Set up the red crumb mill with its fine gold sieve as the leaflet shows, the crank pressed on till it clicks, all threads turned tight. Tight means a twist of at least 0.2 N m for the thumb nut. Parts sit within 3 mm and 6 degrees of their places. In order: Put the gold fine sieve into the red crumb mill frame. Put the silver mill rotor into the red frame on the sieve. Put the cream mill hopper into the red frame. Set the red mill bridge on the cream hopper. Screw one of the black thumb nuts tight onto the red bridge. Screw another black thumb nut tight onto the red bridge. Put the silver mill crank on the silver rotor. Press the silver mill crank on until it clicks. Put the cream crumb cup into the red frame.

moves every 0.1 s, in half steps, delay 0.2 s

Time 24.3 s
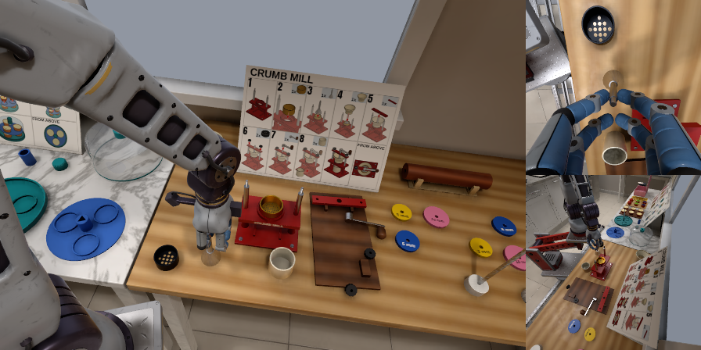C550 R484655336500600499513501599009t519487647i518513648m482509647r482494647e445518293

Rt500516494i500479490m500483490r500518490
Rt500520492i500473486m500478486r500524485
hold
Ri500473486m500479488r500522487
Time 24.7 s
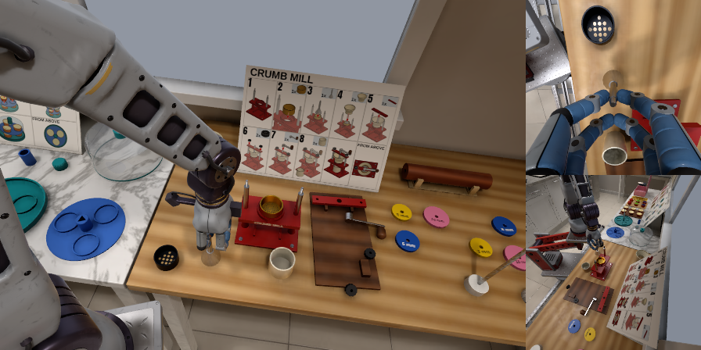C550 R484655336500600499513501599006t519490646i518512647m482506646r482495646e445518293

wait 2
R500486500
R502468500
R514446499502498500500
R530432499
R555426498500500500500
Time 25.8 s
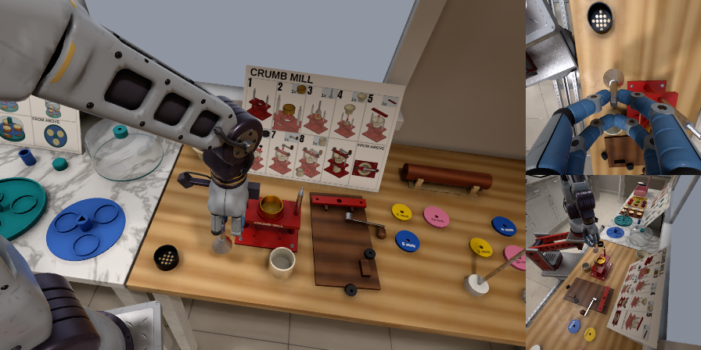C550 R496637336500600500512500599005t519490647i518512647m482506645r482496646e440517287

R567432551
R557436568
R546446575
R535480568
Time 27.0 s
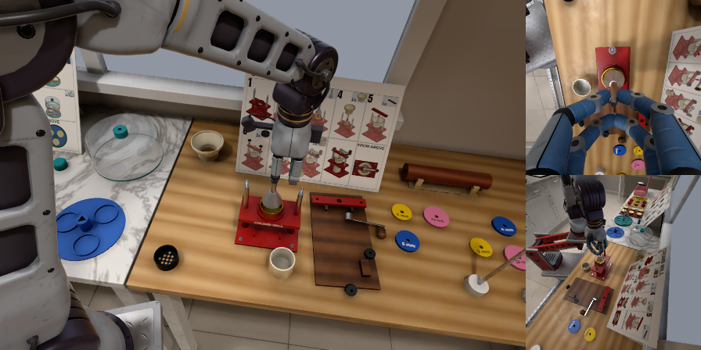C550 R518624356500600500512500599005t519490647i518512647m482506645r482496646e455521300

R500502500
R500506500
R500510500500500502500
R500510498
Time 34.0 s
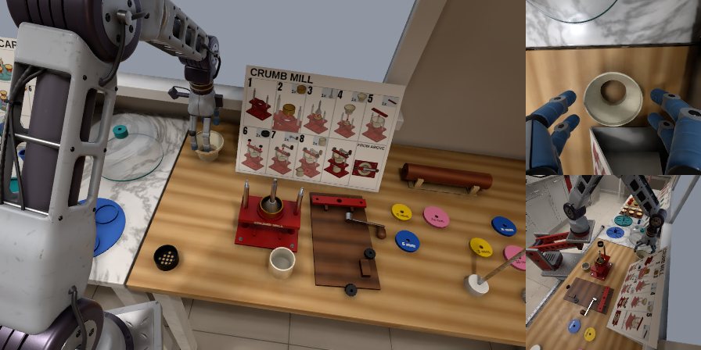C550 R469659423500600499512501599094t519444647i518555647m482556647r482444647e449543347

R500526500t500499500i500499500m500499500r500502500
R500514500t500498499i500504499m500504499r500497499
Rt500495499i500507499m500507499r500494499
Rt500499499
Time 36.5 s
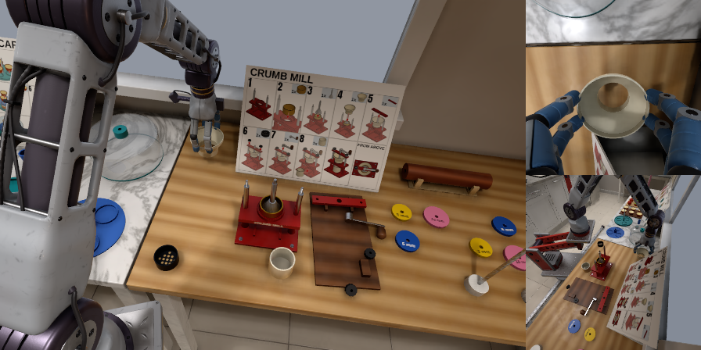C550 R470655419500600500512500599083t519450647i518549647m482549647r482450647e449540343

R528434406
R530436405
R532438407
R538438409
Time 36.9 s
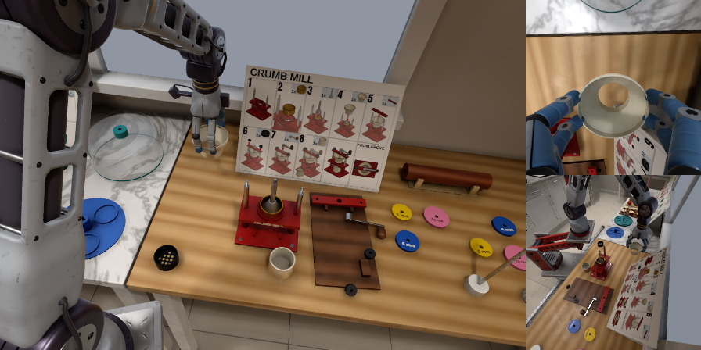C550 R476642402500600500512500599083t519450647i518549647m482549647r482450647e448529326

R543436412
R551434415
R559436420
R564438424
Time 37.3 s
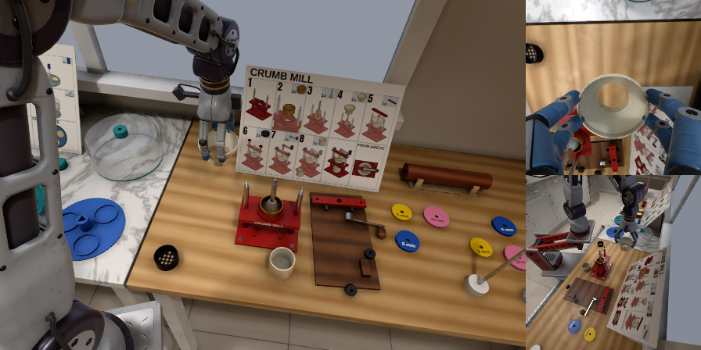C550 R484629384500600500512500599083t519450647i518549647m482549647r482450647e446522309

R570438429
R573438433
R579444434
R581456436
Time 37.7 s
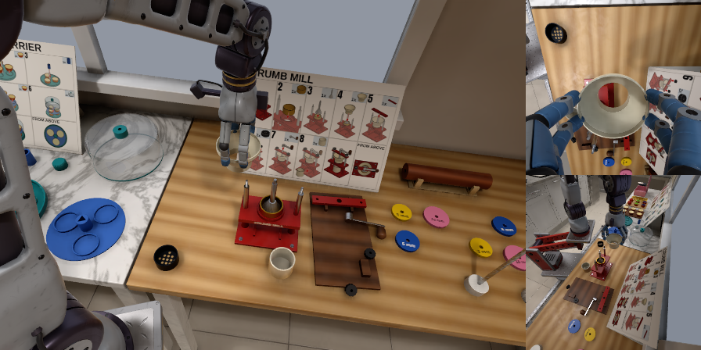C550 R498616369500600500512500599083t519450647i518549647m482549647r482450647e446519298

R572494443
R557532456498500500500
R531562475
R511570491
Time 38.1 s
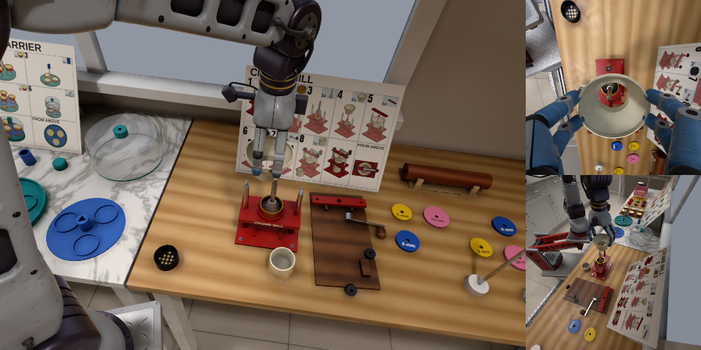C550 R512614358500600500512500599083t519450647i518549647m482549647r482450647e449519296

R500572500
R500570500
R500556500
R500540500
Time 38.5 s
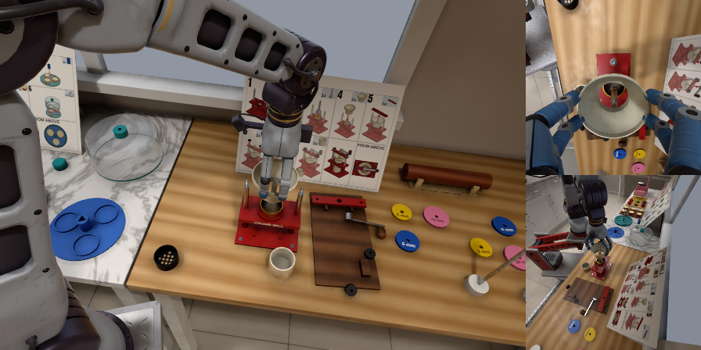C550 R514628357500600499512501599083t519450647i518549647m482549647r482450647e454521300

R500520502
hold
hold
hold
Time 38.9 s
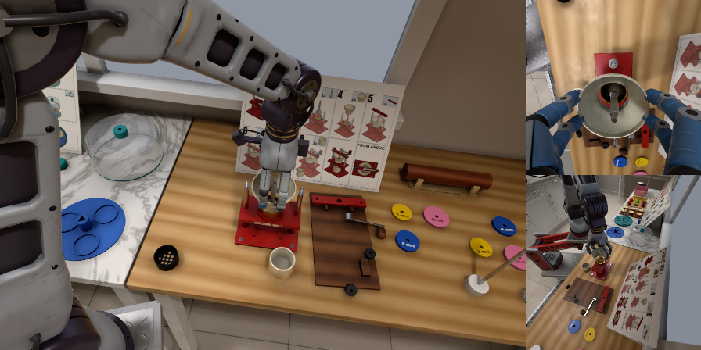C550 R514634357500600499512501599083t519450647i518549647m482549647r482450647e455521302

R500502500
R500506500
R500510500
R502510500
R502510500
R500510500
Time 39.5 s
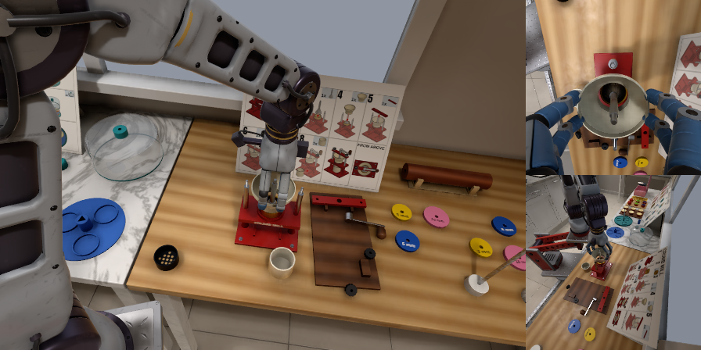C550 R514635357500600499512501599083t519450647i518549647m482549647r482450647e456522302

R500510500
R500510500
R500510500
R500510500
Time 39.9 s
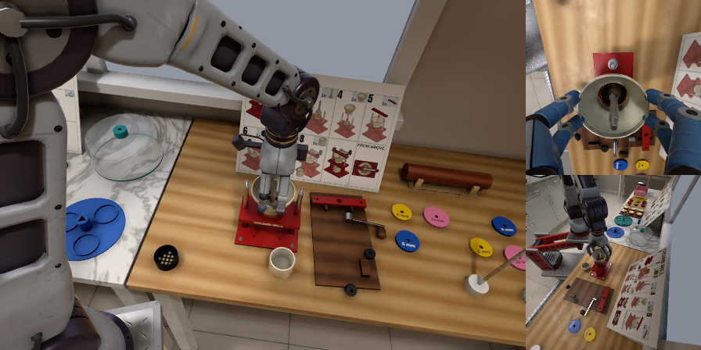C550 R514637357500600499512501599083t519450647i518549647m482549647r482450647e457522303

R500510500
R500510500
R500510500
R500510500
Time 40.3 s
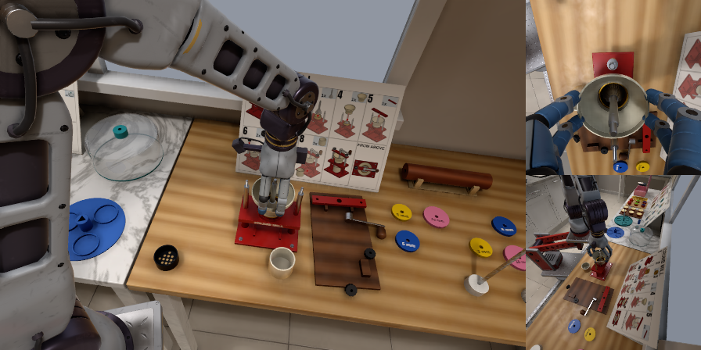C550 R514639357500600499512501599083t519450647i518549647m482549647r482450647e458523304

R500508500
hold
R500500500
hold
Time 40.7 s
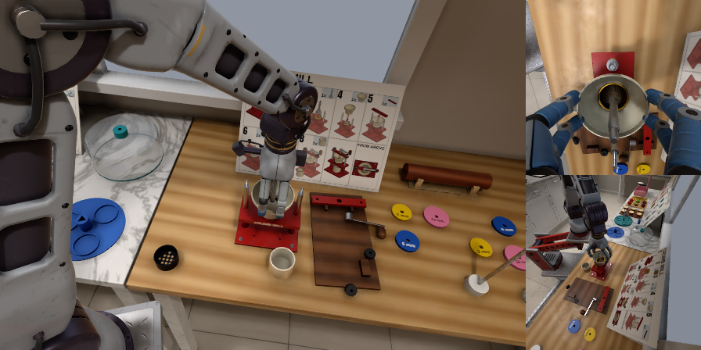C550 R514640357500600499512501599085t519449647i518550647m482550647r482449647e458523304

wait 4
Rt500506500i500489500m500489500r500512500
Rt500501500i500500501m500500501r500500501
Rt500499500i500501500m500501500r500499500
hold
Rt500499500i500500499m500501500r500499500
Rt500499500i500501500
Rt500495500i500504500m500504500r500496500
Ri500505500m500504500
Rt500498500i500503500m500503500
Rr500499500
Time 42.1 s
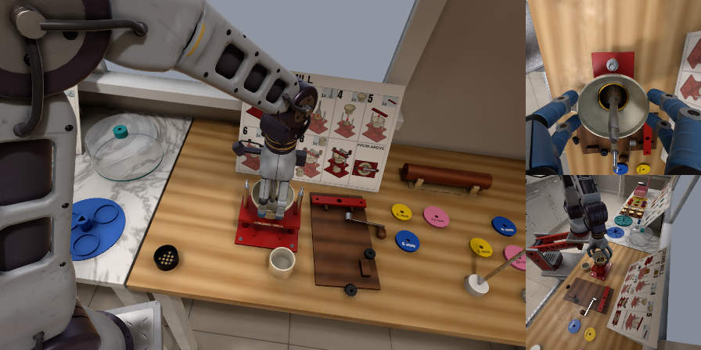C550 R514641357500600499512501599094t519444647i518554647m482554647r482445647e458523304

R500492500t499501500
R500480500
R500472500
R498472500
R498478500
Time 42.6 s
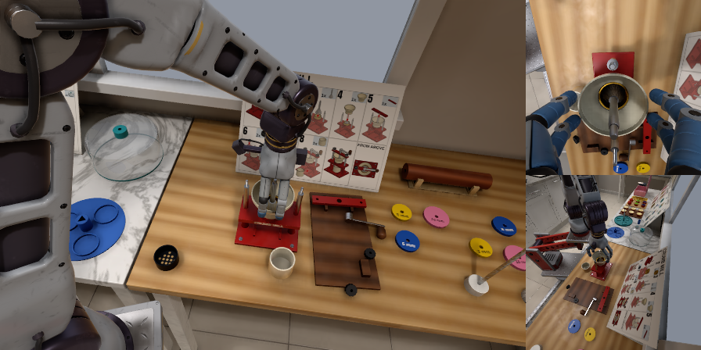C550 R514638357500600499512501599095t518445647i518556647m482555647r482445647e457522303

hold
hold
hold
R502484500t500503500i500496500m500498500r500503500
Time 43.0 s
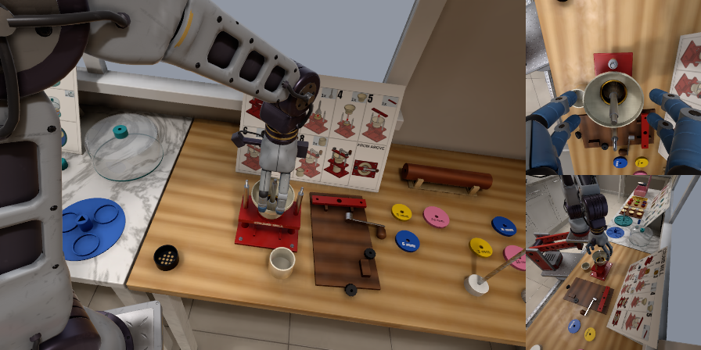C550 R514635357500600499512501599095t518445647i518556647m482555647r482445647e456522302

R508470499t500507500i500493500m500495500r500507500
R526456499t500510500i500490500m500491500r500510500
R551458497500498500500t500509500i500489500m500489500r500511500
R579478496t500507500i500489500m500489500r500511500
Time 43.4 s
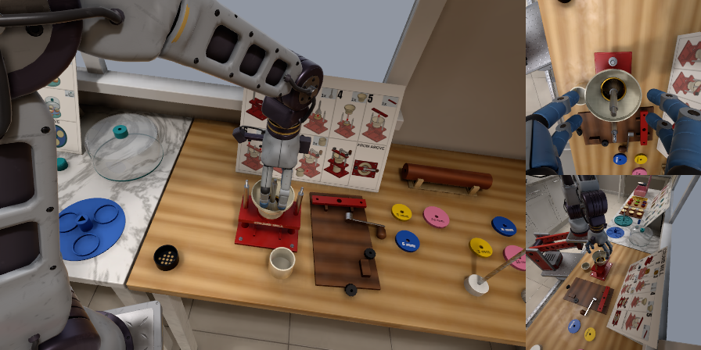C550 R516630357500600499512501599082t518451647i518549647m482551647r482450647e455521301

R597506496500496500500i500488500m500489500r500512500
R606528505t500504500i500488500m500489500r500512500
R605534517t500506500i500489500m500489500r500512500
R597540534500498498500t500508500i500495500m500495500r500505500
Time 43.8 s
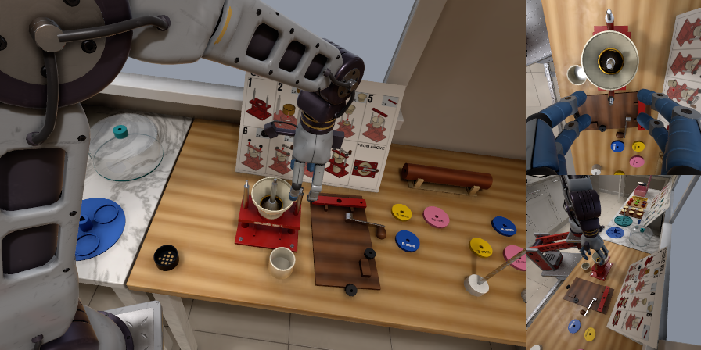C550 R534629357499600500510500599061t518458647i518536647m482538647r482464647e466525305

R589540550500496498500t500510500i500495500m500494500r500505500
R580544563t500501500i500499500m500498500r500502500
R571550568500498498500t500504499i500491498m500490498r500509498
R556568560500498498500t500502500i500499500m500498500r500501500
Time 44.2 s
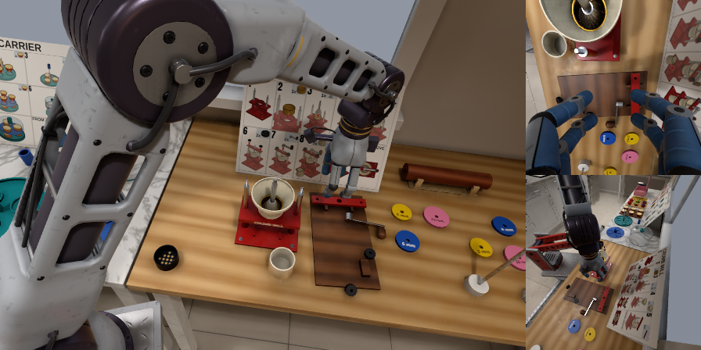C550 R552637366499600499508501600046t518467647i518529647m482530647r482471647e482537315

R541584549500496498500t500505500m500499500
R527588531t500503500i500498500m500497500r500502500
R514578518t500502500i500501500m500501500r500498500
R507560507t500501500
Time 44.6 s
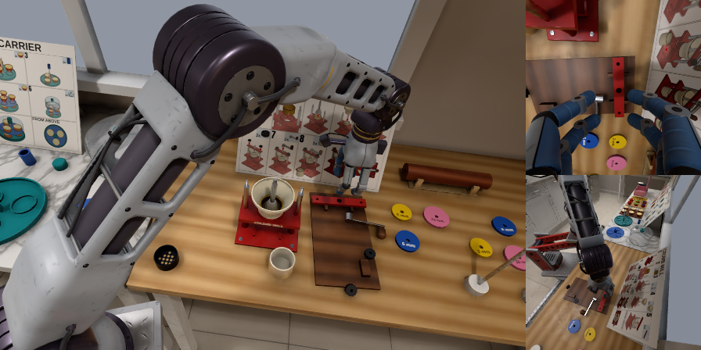C550 R561652376500600499506501600040t518471647i518527646m482527647r482473646e493550325

R502540502
R500518500
R500506500500498500500
hold
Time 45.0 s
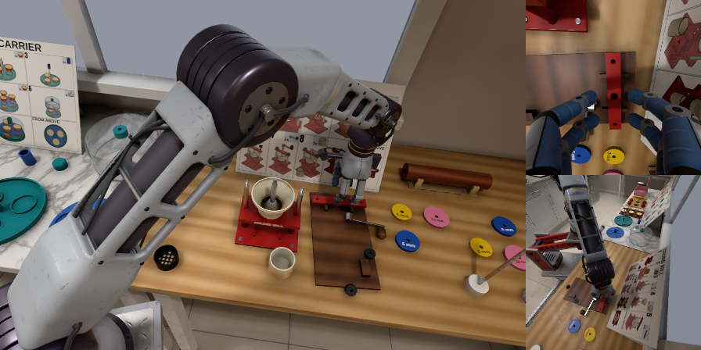C550 R562661377500600499506501600039t518472647i518527646m482528647r482472646e496554327

hold
R500512500t500502500i500499500m500498500r500501500
R500526500t500505500i500496500m500496500r500505500
R500538502t500504499i500495499m500495499r500505499
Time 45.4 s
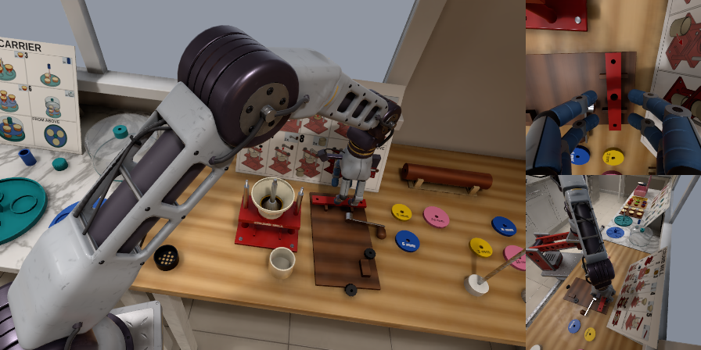C550 R562661377500600499505501600039t518472647i518527646m482528647r482472646e496554327

R500540502t500501500i500500501m500499500r500501500
R500538500t500501500i500499500m500499500r500501500
R500528500t500505499i500494499m500493499r500506499
R500514500t500501500i500499500m500499500r500500501
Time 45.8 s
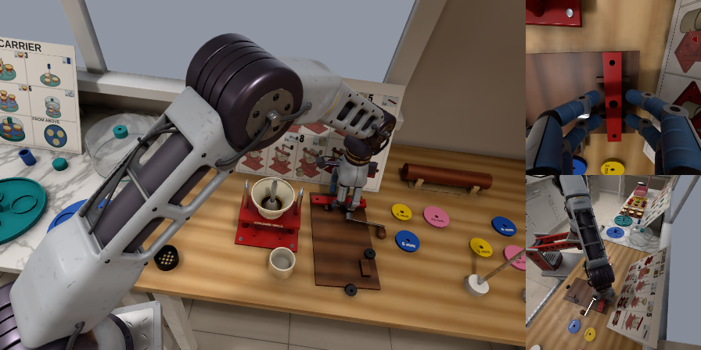C550 R562670377500600499505501600033t518475646i518525646m482524646r482475646e498557329

Rt500502499i500496499m500496499r500503499
Rt500498501i500502501m500503501r500498501
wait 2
Rt500503500i500497500m500497500r500503500
Rt500505500i500495500m500495500r500505500
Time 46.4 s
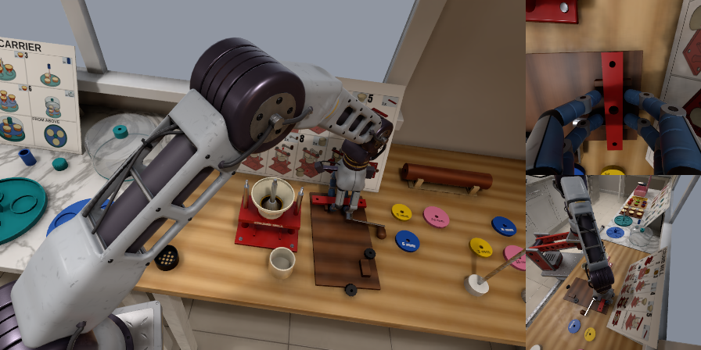C550 R562671377500600499505501600030t518477647i518523647m482523647r482477647e498558329

Rt500505500m500495500
Rt500505500i500495500m500495500r500505500
Rt500501500i500499500m500499500r500505500
Rt500507497i500489496m500489496r500510496
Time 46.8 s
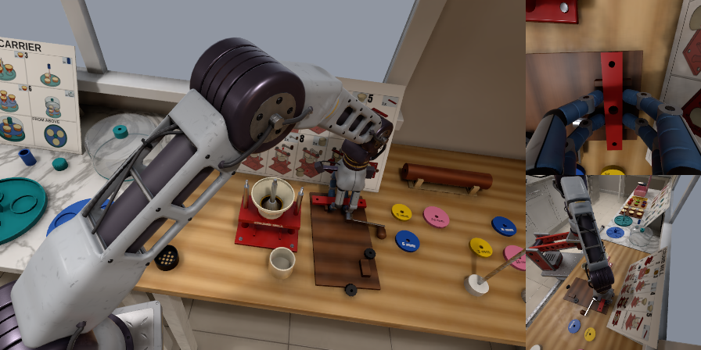C550 R562671377500600499505501600021t518481647i518519647m482519647r482481647e498558329

Rt500515494i500479491m500478491r500521491
Rt500521490i500470485m500470484r500528485
Ri500471486m500470485r500527486
Rt500519491m500471486
Rm500472486r500527487
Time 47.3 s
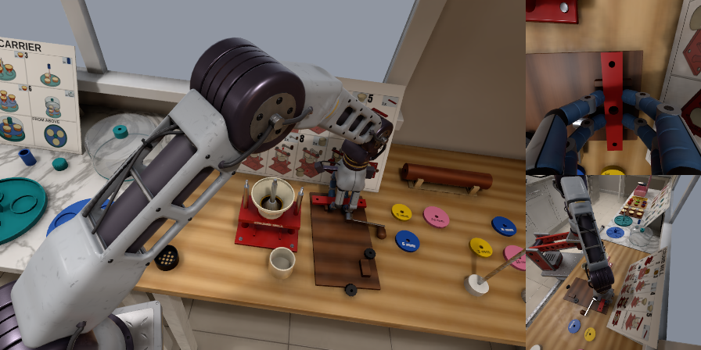C550 R562672377500600499505501600018t518483646i518517646m482517646r482483646e498558329

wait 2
R500486500
R500470500
R500446500
R500428500
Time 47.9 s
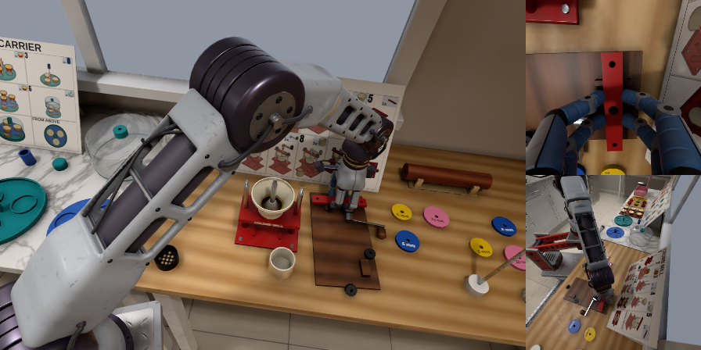C550 R562669377500600499505501600018t518483646i518517646m482517646r482483646e498557329

R498408498500502500500
R492400497500504500500
R475402489
R456408481500504502500
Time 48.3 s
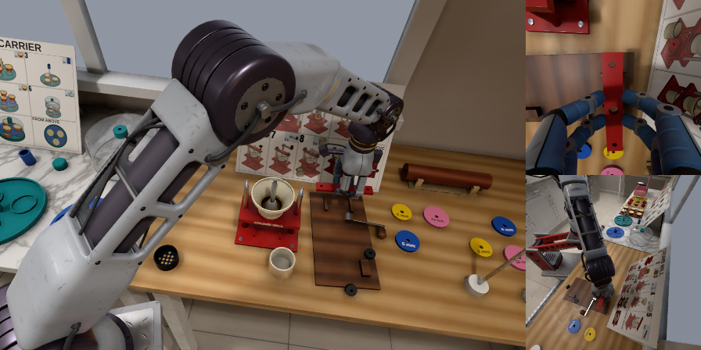C550 R562652377500600499507501600018t518483646i518517646m482517646r482483646e493550325

R438420473
R427432470
R415444467498502500500
R411450465498504500500
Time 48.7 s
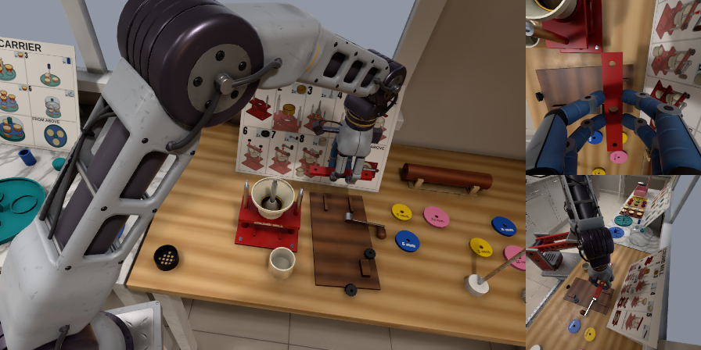C550 R550636372500600499508501600018t518483646i518517646m482517646r482483646e481538318

R409454464
R411456463500502502500
R409458462500502502500
R411464463
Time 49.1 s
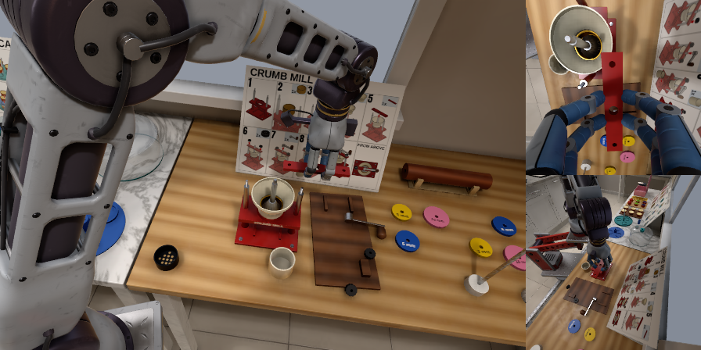C550 R532626365501600499510501599018t518483646i518517646m482517646r482483646e466526308

R419480467498502500500
R432498473498504502500
R459514484
R483520494
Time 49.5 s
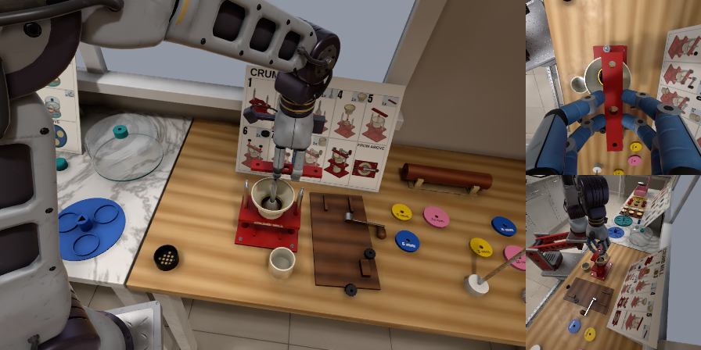C550 R516622358501600498512501599018t518483646i518517646m482517646r482483646e453520299

R498516500
R500506500
hold
hold
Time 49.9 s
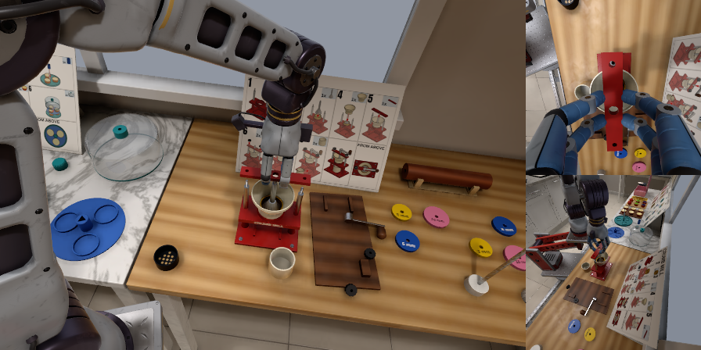C550 R514625357500600498513502599018t518483646i518517646m482517646r482483646e453520299

R500502500
R502506500
R502510500
R502512500
R500512500502500502500
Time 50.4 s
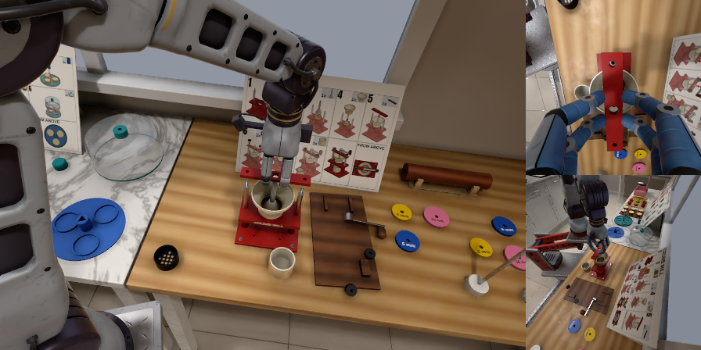C550 R514626357500600498513502599018t518483646i518517646m482517646r482483646e453520300

R500512500
R500510500500500500500
R500512502
R498512502
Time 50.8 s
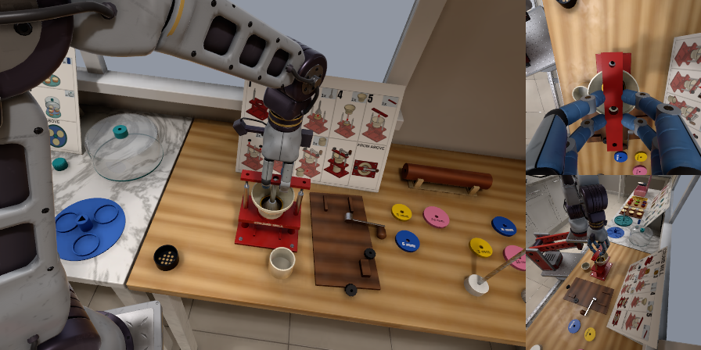C550 R514628357499600499513501599018t518483646i518517646m482517646r482483646e454521300

R500512500
R500510500
R500510500
R498510500
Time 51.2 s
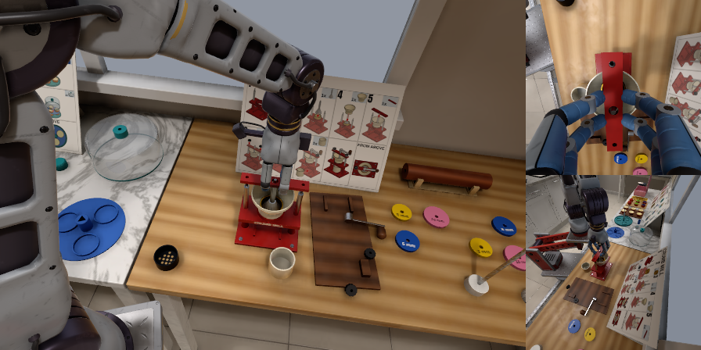C550 R514630357499600499513502599018t518483646i518517646m482517646r482483646e455521301

R500510500
R500512500
R500512500
R500512500
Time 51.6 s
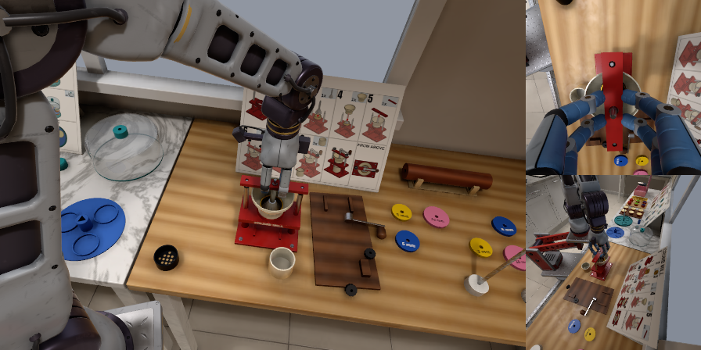C550 R514633357499600499513502599018t518483646i518517646m482517646r482483646e456522302

R500512500
R500510500
R500510500
R500508500
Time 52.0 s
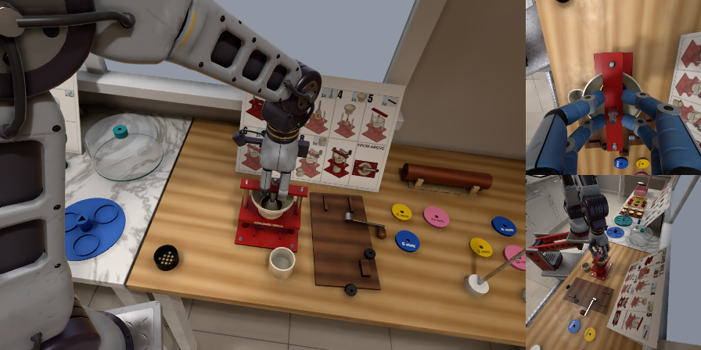C550 R514635357499600498513502599018t518483646i518517646m482517646r482483646e456522303

R500500500
hold
hold
hold
hold
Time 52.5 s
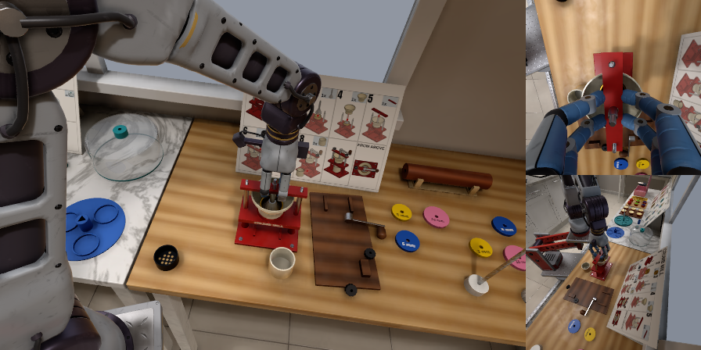C550 R514635357499600499513502599018t518483646i518517646m482517646r482483646e457522303

hold
Rt500518492i500473487m500473488r500526488
Rt500509497i500486495m500487495r500513495
Rt500499500i500499500m500499500r500501500
Ri500501500m500501500r500499500
hold
Rt500500499i500501500r500500499
Rt500499500m500501500r500499500
Rt500495500i500505500m500505500r500495500
Rt500491501i500508500m500509500r500491501
Rt500493500m500507500r500493500
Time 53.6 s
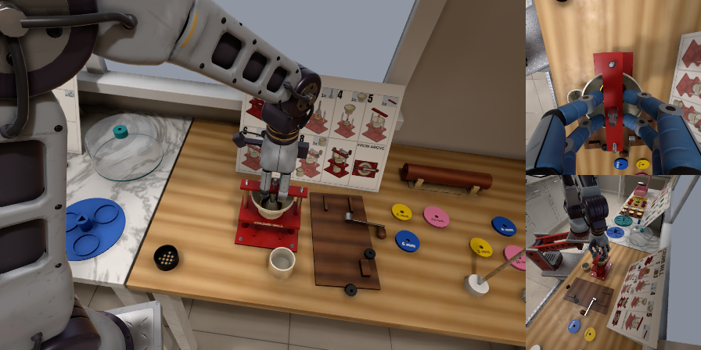C550 R514635357499600499513502599023t518480646i518520646m482520646r482481646e457522303

Ri500504500m500504500r500496500
hold
hold
R500490500
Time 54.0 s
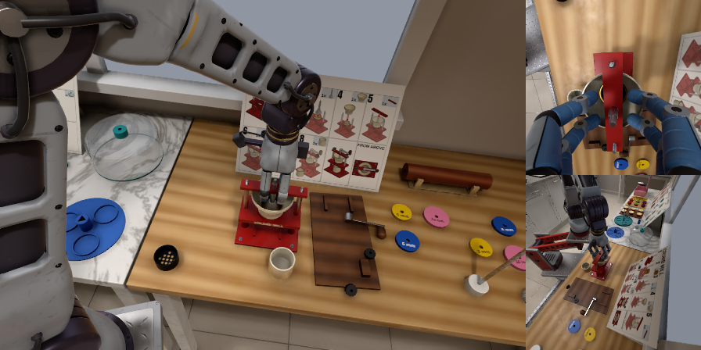C550 R514636357499600499513502599038t518473646i518527646m482527647r482473646e457522303

R500476500
R500458500500498500500
R500446500500494500500
R514438497500480500500
R533440491500464500500
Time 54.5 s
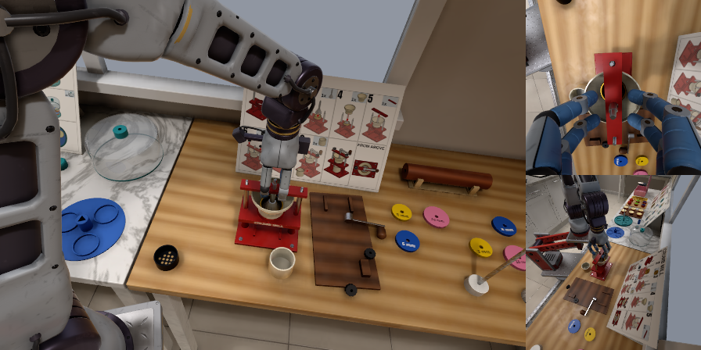C550 R514630357499600499512502599038t518473646i518527647m482527647r482473646e454521300

R562464484500456500500
R586500481500460500500
R603530479500466502500
R605540477500470500500
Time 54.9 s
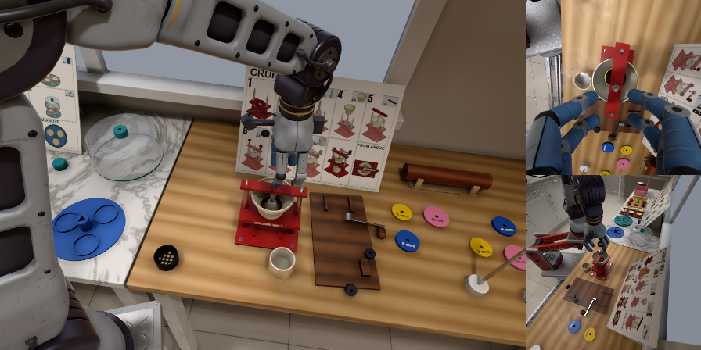C550 R522620355500600499488501599038t518473646i518527647m482527647r482473646e458522300

R603542477500470498500
R601544476500468498500
R601544476500466500500
R601544476500466500500
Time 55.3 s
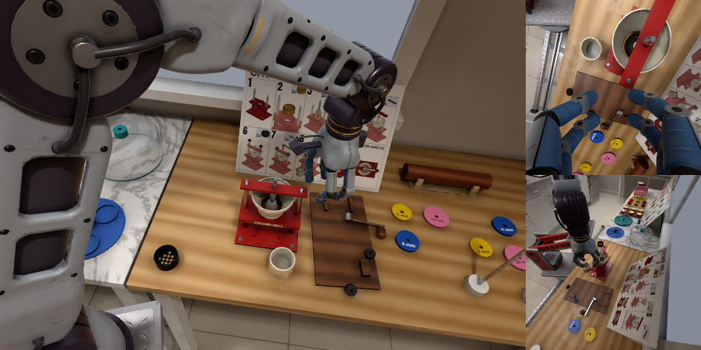C550 R543628351499600499466501594038t518473646i518527647m482527647r482473646e473528305

R599550478500466498500
R595558480500466498500
R582570482500464498500
R570584485500462498500
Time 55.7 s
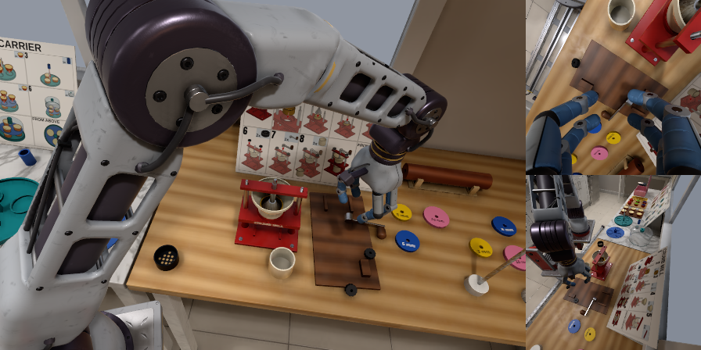C550 R564638346499600499445500583038t518473646i518527647m482527647r482473646e489538308

R550588487500462498500
R533584493500466498500
R517566496500476498500
R506548499500484498500
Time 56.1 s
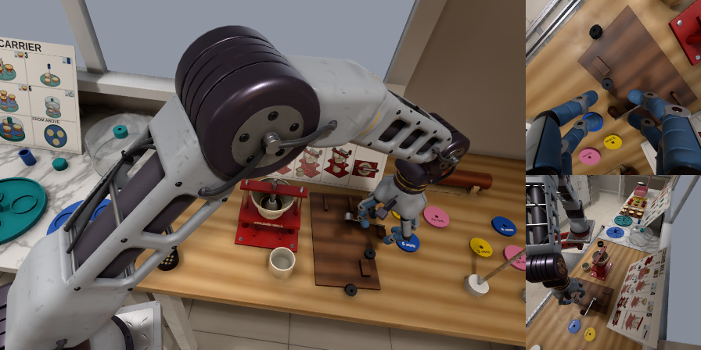C550 R576654343499600499425500566038t518473646i518527647m482527647r482473646e501549310

R502526498
R500512500500496500500
hold
hold
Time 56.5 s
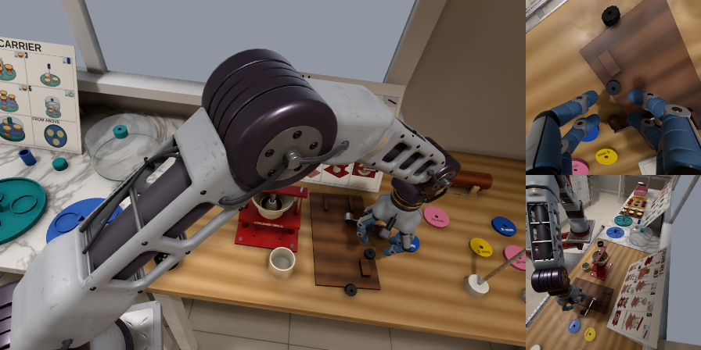C550 R578663343500600499419500558038t518473646i518527647m482527647r482473646e504552311

R500502502t500499500
R500512502t500503500i500497500m500497500r500503500
R500524502t500503500i500495499m500495499r500504499
R498534502t500509498i500486496m500486496r500514496
